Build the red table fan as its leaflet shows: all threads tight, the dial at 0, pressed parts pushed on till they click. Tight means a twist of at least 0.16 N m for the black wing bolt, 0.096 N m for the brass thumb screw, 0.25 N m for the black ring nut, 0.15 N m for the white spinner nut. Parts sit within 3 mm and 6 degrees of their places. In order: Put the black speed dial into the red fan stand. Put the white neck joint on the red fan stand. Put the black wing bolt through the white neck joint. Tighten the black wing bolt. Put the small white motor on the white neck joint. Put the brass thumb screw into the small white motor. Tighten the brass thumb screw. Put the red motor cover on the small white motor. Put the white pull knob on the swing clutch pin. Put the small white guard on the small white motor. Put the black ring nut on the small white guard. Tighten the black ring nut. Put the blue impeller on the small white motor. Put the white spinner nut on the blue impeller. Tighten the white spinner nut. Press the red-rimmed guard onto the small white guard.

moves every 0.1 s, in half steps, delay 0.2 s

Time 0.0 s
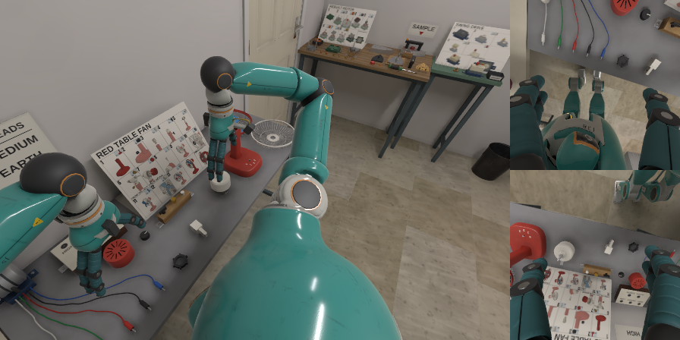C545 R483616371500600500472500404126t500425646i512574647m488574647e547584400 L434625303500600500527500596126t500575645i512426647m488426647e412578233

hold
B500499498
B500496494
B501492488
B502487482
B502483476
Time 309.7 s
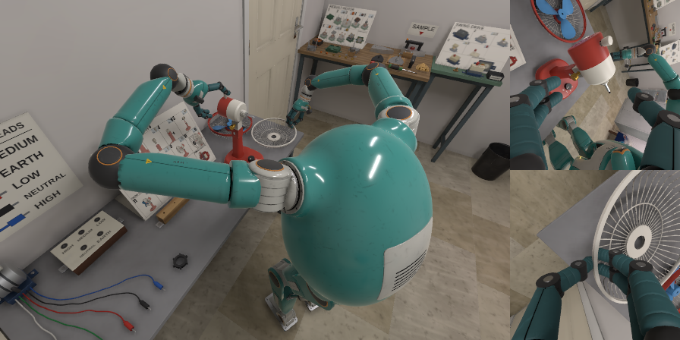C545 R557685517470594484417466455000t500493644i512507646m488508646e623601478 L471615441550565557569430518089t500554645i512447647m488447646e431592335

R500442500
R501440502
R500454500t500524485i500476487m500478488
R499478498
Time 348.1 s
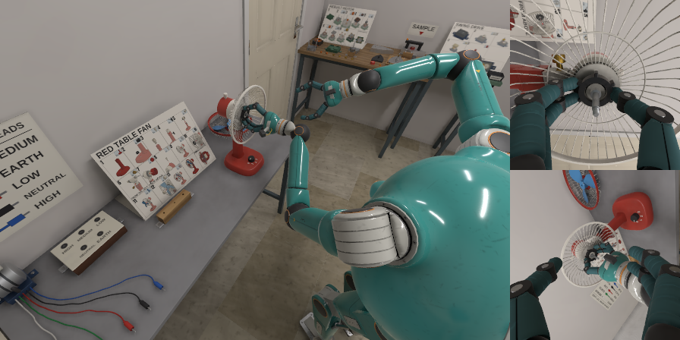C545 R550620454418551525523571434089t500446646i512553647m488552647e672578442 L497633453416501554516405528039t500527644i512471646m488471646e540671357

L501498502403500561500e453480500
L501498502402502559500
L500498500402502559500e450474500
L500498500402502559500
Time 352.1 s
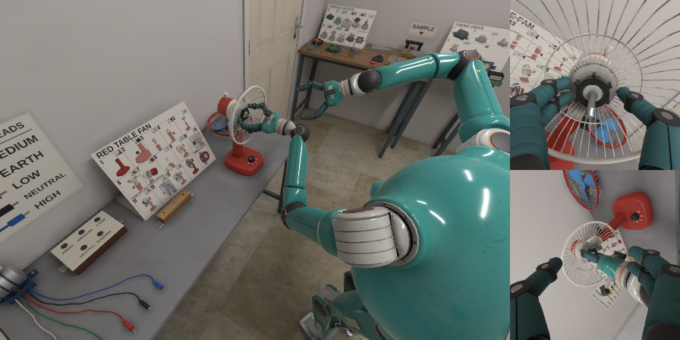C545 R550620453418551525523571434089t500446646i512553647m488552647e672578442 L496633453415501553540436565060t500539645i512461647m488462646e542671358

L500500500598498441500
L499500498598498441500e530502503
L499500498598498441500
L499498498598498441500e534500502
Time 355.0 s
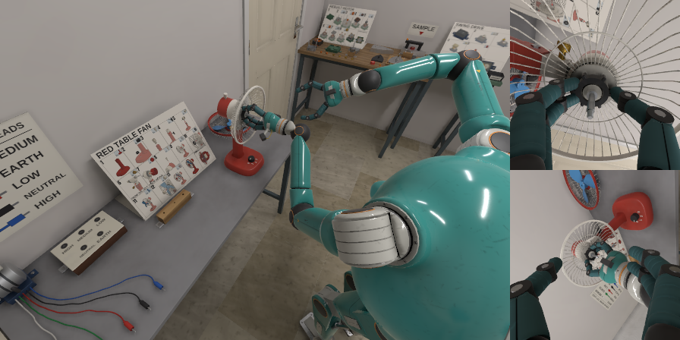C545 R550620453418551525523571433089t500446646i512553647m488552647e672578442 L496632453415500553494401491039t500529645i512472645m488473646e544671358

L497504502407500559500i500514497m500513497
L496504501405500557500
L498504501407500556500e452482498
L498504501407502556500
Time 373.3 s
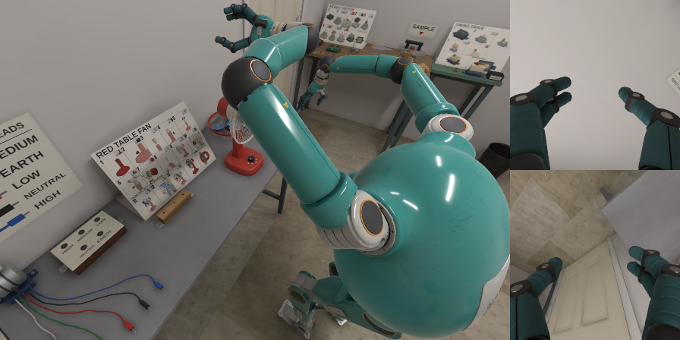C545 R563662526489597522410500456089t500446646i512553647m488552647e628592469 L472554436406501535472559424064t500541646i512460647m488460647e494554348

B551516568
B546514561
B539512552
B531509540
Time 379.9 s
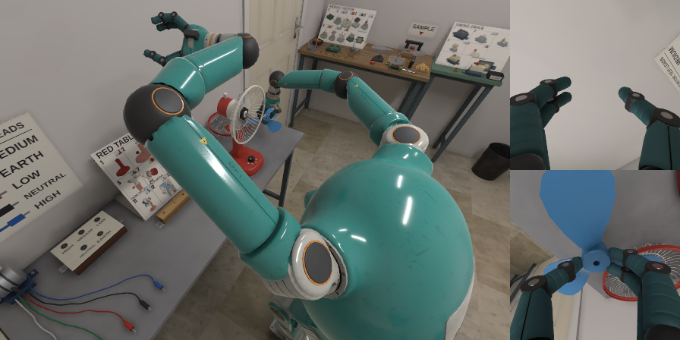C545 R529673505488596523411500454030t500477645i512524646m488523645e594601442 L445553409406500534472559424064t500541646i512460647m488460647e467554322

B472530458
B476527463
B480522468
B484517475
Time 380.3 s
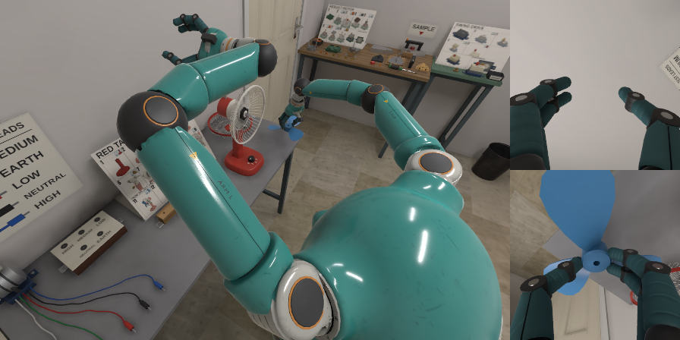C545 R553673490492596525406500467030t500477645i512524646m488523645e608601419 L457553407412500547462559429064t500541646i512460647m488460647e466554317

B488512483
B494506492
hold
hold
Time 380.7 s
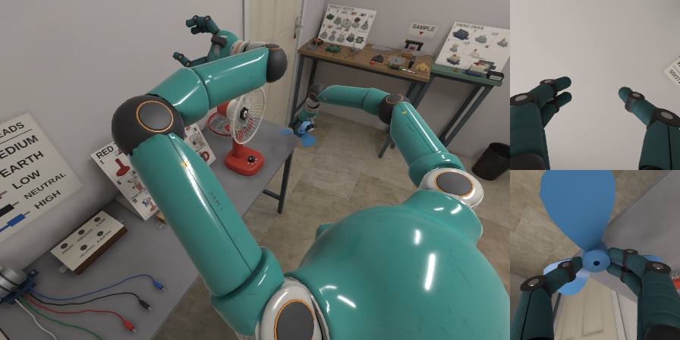C545 R564673482493596525404500473030t500477645i512524646m488523645e614601409 L462554405415500553457559432064t500541646i512460647m488460647e466554316

hold
hold
hold
hold
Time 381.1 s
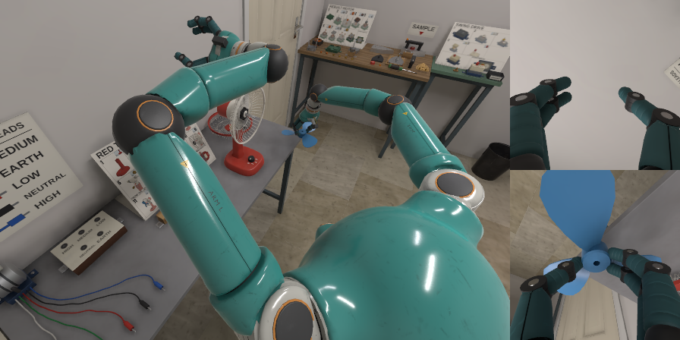C545 R564673482493597525404500473030t500477645i512524646m488523645e613601410 L462554406415500553457559432064t500541646i512460647m488460647e466554316

hold
R487472485509472508500 L506516495498530494500t500504500i500496500m500496500
R472444469519446516500 L512532486497558490500t500513500i500487500m500488500
R466430460524438519500t500514495i500488497m500491498 L512540476498566484500i500487500m500487500
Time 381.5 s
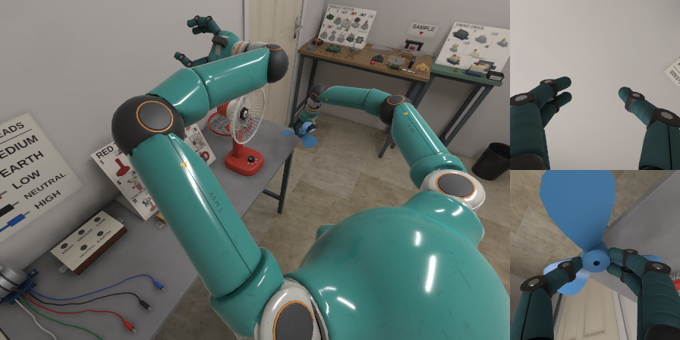C545 R564673482492596526405500470030t500477645i512524646m488523645e617599409 L463554406417501556456559433064t500541646i512460647m488460647e462554312

R466438460527438520500t500516494i500487496m500489497 L513552481497566480500
R466446463530440517500t500518493i500485496m500488497 L518566487497564472500
R464450464535442517500t500519493i500484496m500487497 L519576489496562468500
R463450463539444516500i500483495m500486496 L518582484496558464500
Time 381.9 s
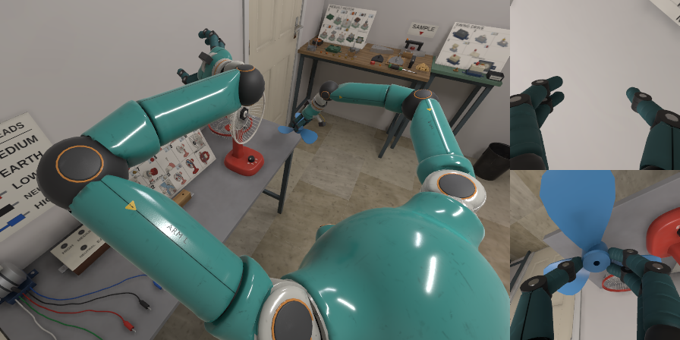C545 R556659474465587534428499430029t500477644i512524646m488523645e634593406 L467565402454511588437566459088t500553646i512448647m488448647e444563292

R463452460542446514500t500519493 L518588484495554459500
R462456458545450514500 L519594486494550458500
R460460460546452516500 L518598487491548457500
R459462458546456518500 L516604488490544455500e487530469
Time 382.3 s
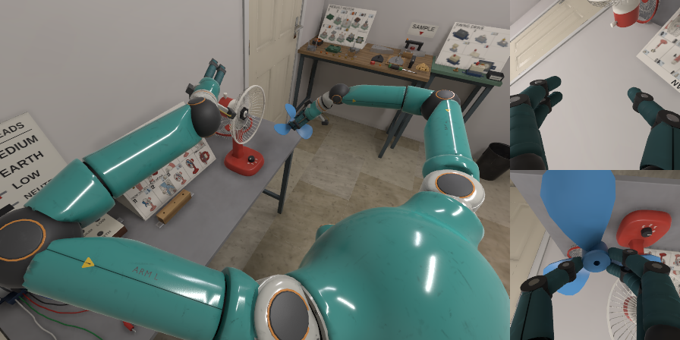C545 R545646464439569539467523409029t500477644i512524646m488523646e644593402 L473586399503522598448584483090t500554646i512447647m488447647e435576277

R459466458547460520500e523504491 L516604488490540455500
R462472461545466521500e514508495 L517602490489536458500
R464474464541472522500e513528498 L514594492490530463500
R465482466535478521500t500516494i500485495m500488496e511558502 L514582492490524470500
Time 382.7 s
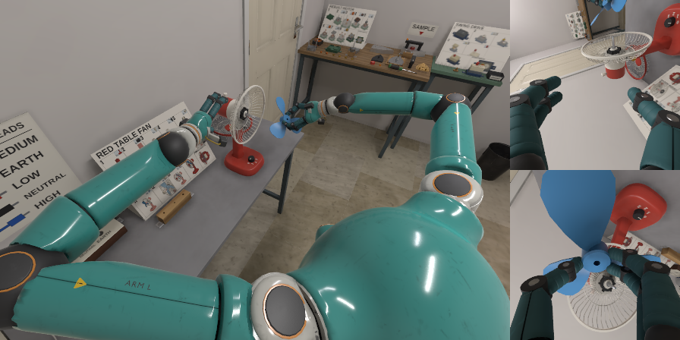C545 R537639456421548538488549414029t500477644i512524646m488523646e648594400 L477605396535523591471595488090t500554646i512447647m488447647e433579274

R467490469530484520500t500519493i500483495m500486496e511584502 L511566495492518476500
R469488471528488524500t500517494i500485495m500487496e509606498 L506544495494512485500
R471488471528492524500t500515495i500486496m500489497e501626492 L505528496497506492500
R471490471528494524500t500518494i500484495m500487496 L504512499499504496500
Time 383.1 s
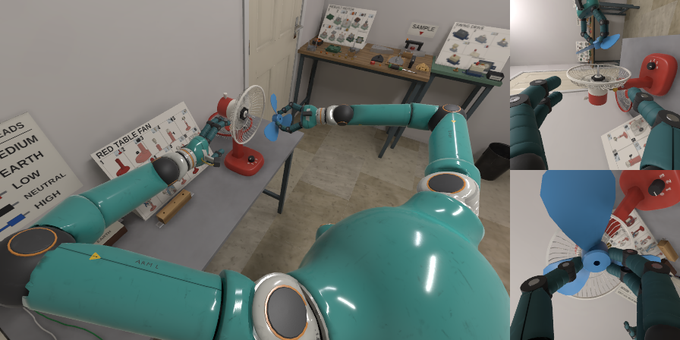C545 R529635449410525535491568428029t500477644i512524646m488523646e650611400 L480621395554518582490598485090t500554646i512447647m488447647e433580280

R471494474526498525500t500519493m500486496
R473500477521500522500t500517494i500485496m500488497 L500502500
R480500483517500517500t500514495i500487496m500490497
R486498488513500511500t500513496i500488497m500491497e479562481
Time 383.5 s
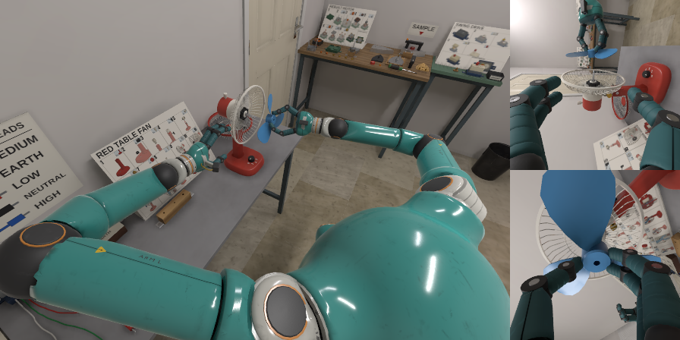C545 R522633442406502534481579441029t500477645i512524646m488523646e647638396 L480624394557518581492598484090t500554646i512447647m488447647e433581281

R492502493506502505500e487542485
R498502497502500503500e494520492
R499500498501500502500e499506498
hold
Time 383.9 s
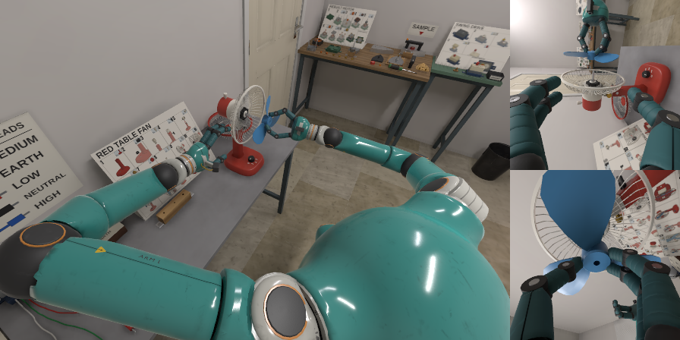C545 R519633440406493534475582448029t500477645i512524646m488523646e644647393 L480624394556518581492598484090t500554646i512447647m488447647e433581281

hold
R484500509
R470504517499498498500
R463504520
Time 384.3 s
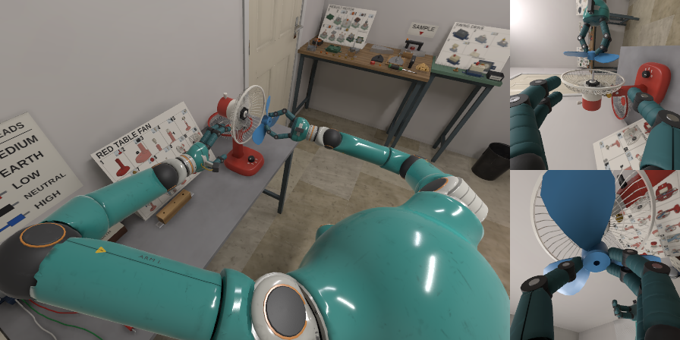C545 R518633441406493534475582448029t500477645i512524646m488523646e642647394 L480624394556518581492598484090t500554646i512447647m488447647e433581281

R467504519e465498513
R481502511e479502505
Re494500502
hold
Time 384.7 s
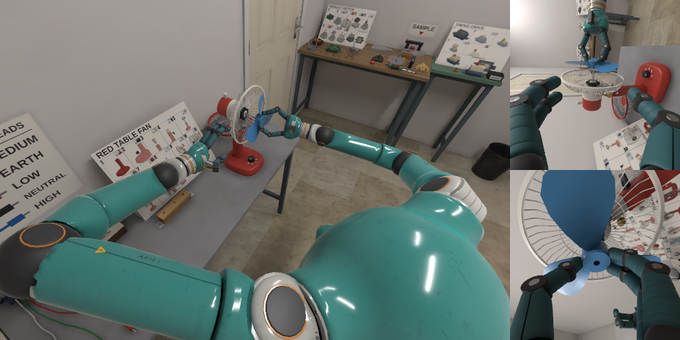C545 R512634444406493533476582447029t500477645i512524646m488523646e636646397 L480624394556518581492598484090t500554646i512447647m488447647e433581281

hold
R495500504
R492502506500498500500
R490502507
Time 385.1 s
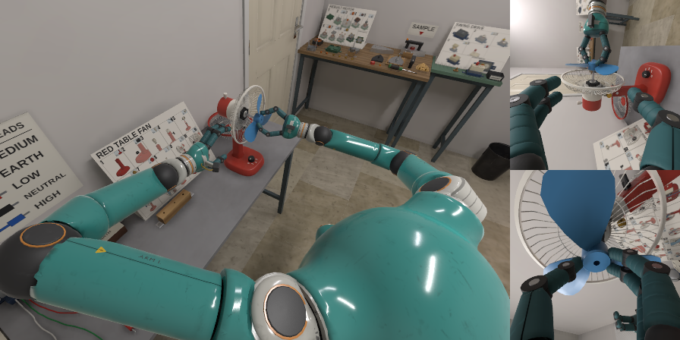C545 R512634445406493533476582448029t500477645i512524646m488523646e636646397 L480624394556518581492598484090t500554646i512447647m488447647e433581281

R492500506500498500500
R495500504
hold
hold
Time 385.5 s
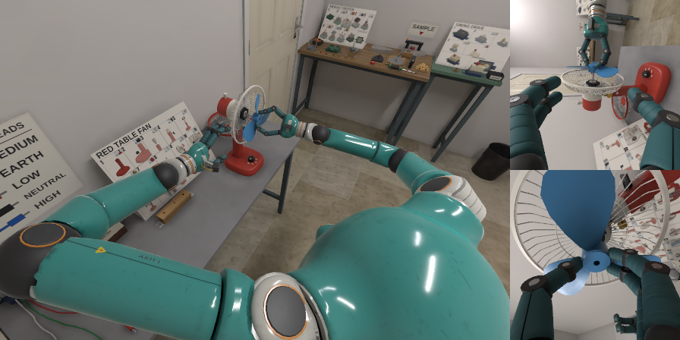C545 R510634446405493532477582447029t500477645i512524646m488523646e634643399 L480624394556518581492598484090t500554646i512447647m488447647e433581281

hold
R499498498
R497498500500498500500
R496498501
R495498504
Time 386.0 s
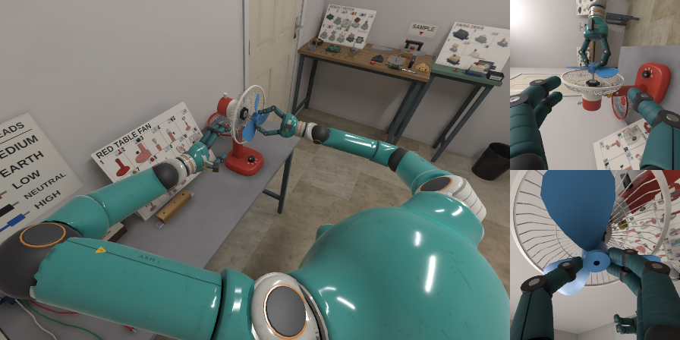C545 R509634446405493531477582447029t500477645i512524646m488523646e634643399 L480624394556518581492598484090t500554646i512447647m488447647e433581281

R495502504
R497500502
hold
R499500498
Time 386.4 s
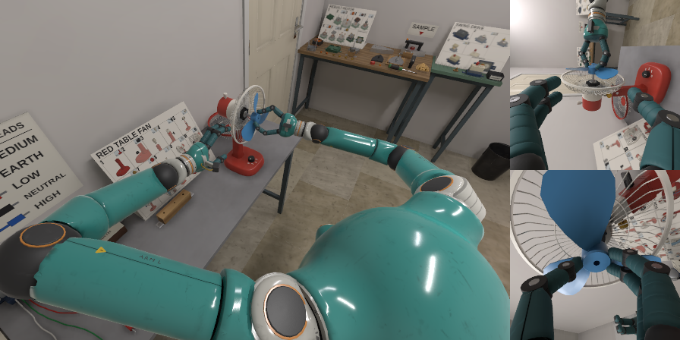C545 R509634446405493531477582447029t500477645i512524646m488523646e633642400 L480624394556518581492598484090t500554646i512447647m488447647e433581281

R499500498
hold
hold
R500500503
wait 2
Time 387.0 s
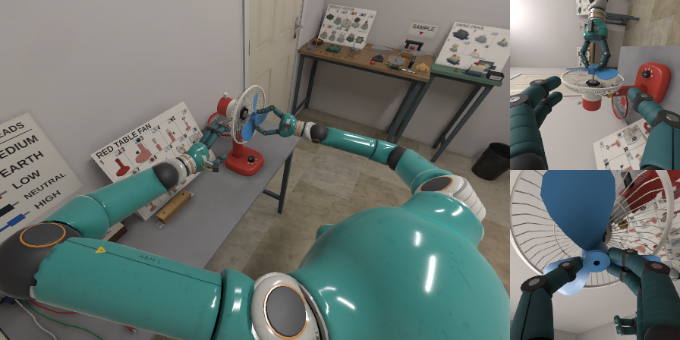C545 R508634446405493531477582447029t500477645i512524646m488523646e633642400 L480624394556518581492598484090t500554646i512447647m488447647e433581281

R498500501
R496500501
hold
R498500501
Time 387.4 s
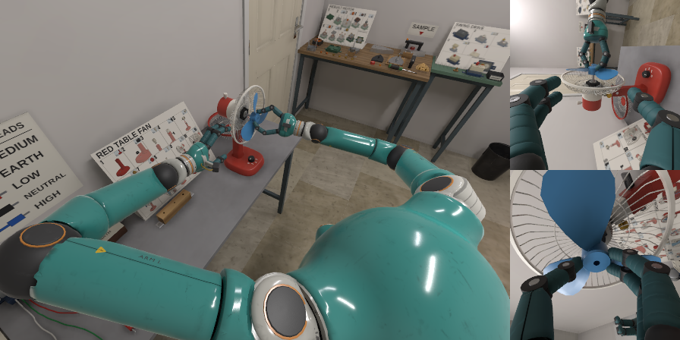C545 R508634447405493531477582447029t500477645i512524646m488523646e633642400 L480624394556518581492598484090t500554646i512447647m488447647e433581281

R498498501
hold
hold
R494500505501500502500
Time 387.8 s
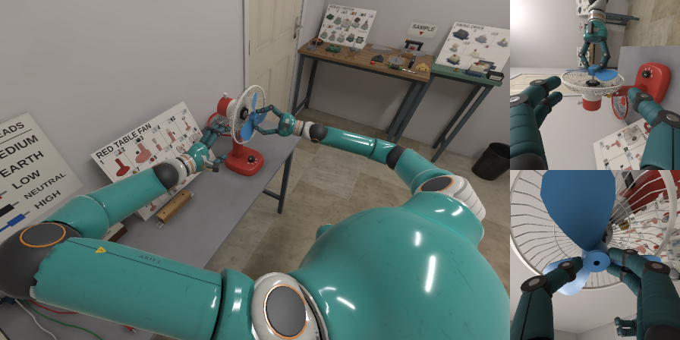C545 R507634447405494531477582447029t500477645i512524646m488523646e632641400 L480624394556518581492598484090t500554646i512447647m488447647e433581281

R484500509
R481502511501502502500
R483500510
R486500508
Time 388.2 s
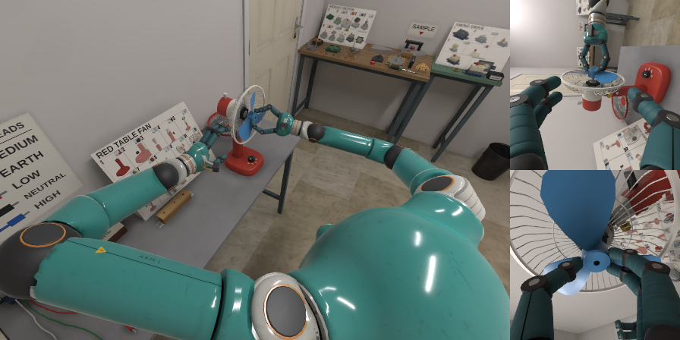C545 R505634449405492531476582448029t500477645i512524646m488523646e629642401 L480624394556518581492598484090t500554646i512447647m488447647e433581281

R492500506
R495500504
hold
hold
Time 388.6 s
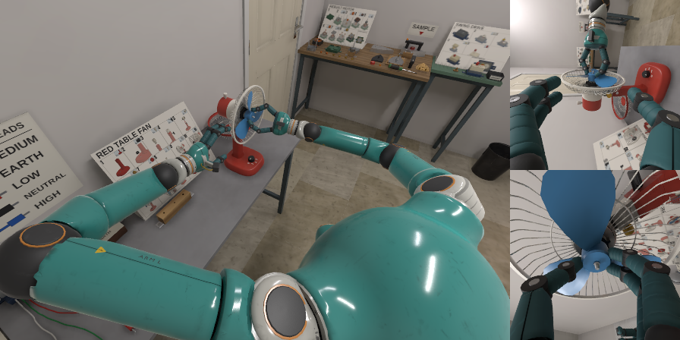C545 R503634450405492532476582448029t500477645i512524646m488523646e627642401 L480624394556518581492598484090t500554646i512447647m488447647e433581281

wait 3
Rt500507498i500494499m500495499
Rt500499500i500499500m500499500
Rt500499500i500501500m500502500
Rt500498500i500503500m500503500
Rt500497500i500504500m500504500
Rt500491500i500509500m500509500
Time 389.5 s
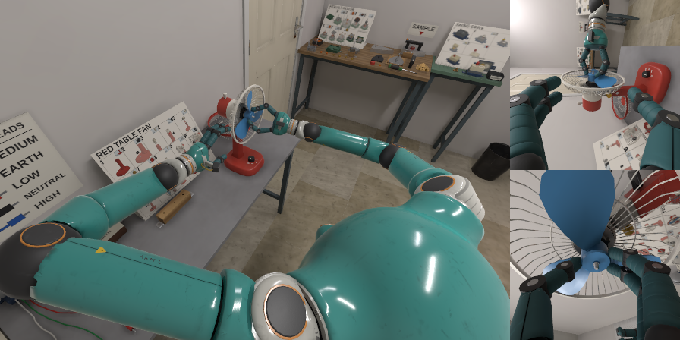C545 R503634450405492532476582448033t500475645i512526646m488524646e627642401 L480624394556518581492598484090t500554646i512447647m488447647e433581281

Rt500491500i500510500m500511501
Ri500510500m500512501
Ri500508500m500510501
Ri500506500m500508501
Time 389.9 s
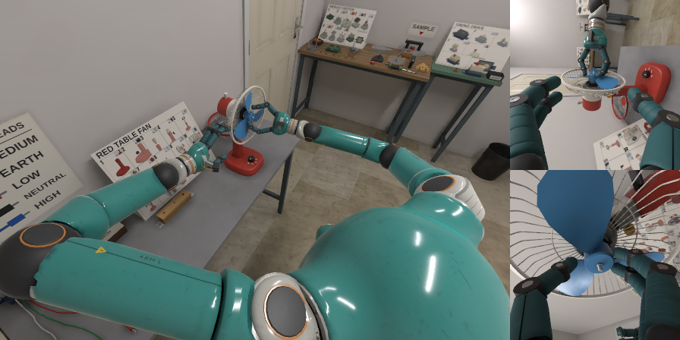C545 R503634450405492532476582448051t500466645i512534646m488534646e627641402 L480624394556518581492598484090t500554646i512447647m488447647e433581281

hold
hold
Rm500503501
Ri500502501m500502501
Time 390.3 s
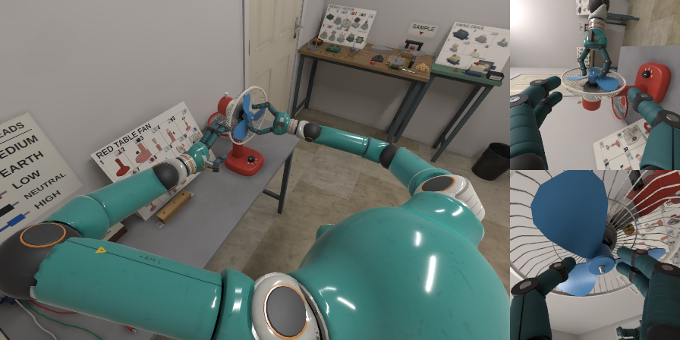C545 R503634450405492531476582448055t500465645i512537646m488538647e627641402 L480624394556518581492598484090t500554646i512447647m488447647e433581281

Ri500501501m500501501
hold
R516502495i500500501m500500501 L489496498495494486500t500489500i500508500m500508500
R551504488499502498500m500499500 L472488493486484461500t500486500i500512500m500511500
R580504481495502494500t500490500i500508499m500508499 L465484489480480443500i500512500m500511500
R595504480491504487500t500482500i500516499m500515499 L462482486479478438500i500512500m500512500
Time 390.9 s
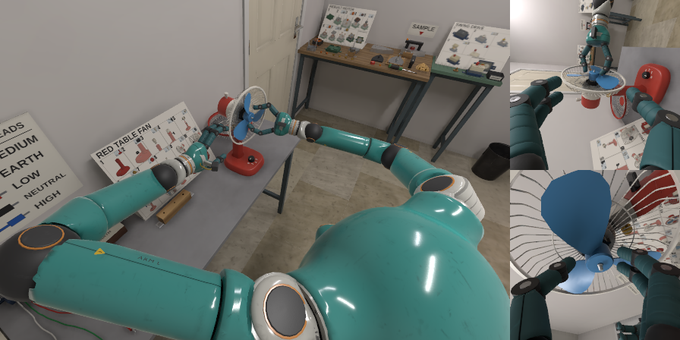C545 R508635449406493532476582447055t500465645i512537647m488538648e632642400 L477623394554514583507597479076t500546646i512453647m488453647e433582279

R599506487487506479500t500483500 L464486484480478435500i500505500m500510500
R601506493483506473500t500489500 L463490483480480435500t500498500i500505500m500505500e499504471
R592504497481508471500 L463492483483480436500t500496500i500504500m500504500e499502471
R576504499483508473500 L464494482483480436500t500495500
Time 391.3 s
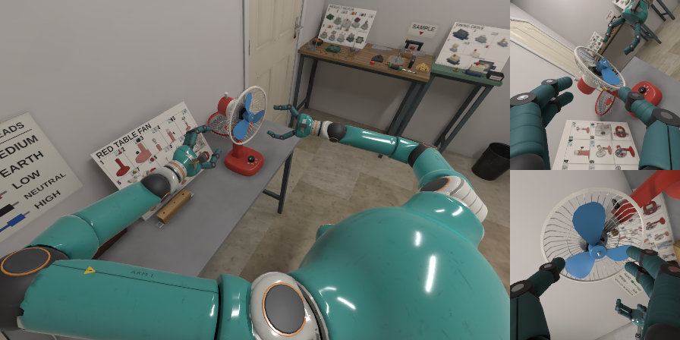C545 R532636446408513537487578439088t500447645i512552647m488552647e653631395 L468619390543503590560573468059t500540646i512463647m488464647e432584272

R552504499487504479500m500501500 L466496480484482435500t500495499i500504499m500506499
R530502500492502489500 L467496479486484433500t500498500i500501500m500501500
R514502502496502495500 L466498478486484433500
L466498478487484435500m500498500
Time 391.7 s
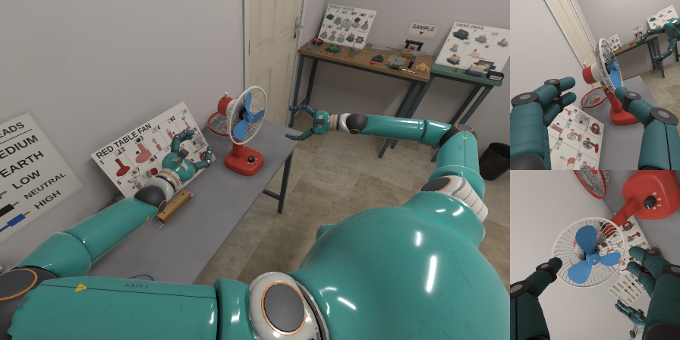C545 R543637446412528538494574433089t500446645i512553646m488553647e662613393 L460618386530497595591530472051t500535645i512467646m488468647e432585266

R500500500 L466498478489482434500
L468500476490482433500
L469502475490484433500
L467502475493484433500
